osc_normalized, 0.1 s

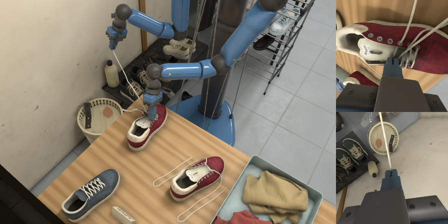R 314 -462 986, 22 -28 -93, 88 -36 32, 3. L 524 -60 903, 42 21 -89, -91 2 -42, 2. Base. Camera 1162 424 2039, -50 -31 -81, -55 84 2

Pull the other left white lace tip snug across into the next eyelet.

[0.000, 0.000, 0.000, 0.000, 0.000, 0.000, 1.00, -0.011, 0.023, 0.030, 0.000, 0.000, 0.000, 1.00, 0.000, 0.000, 0.000]
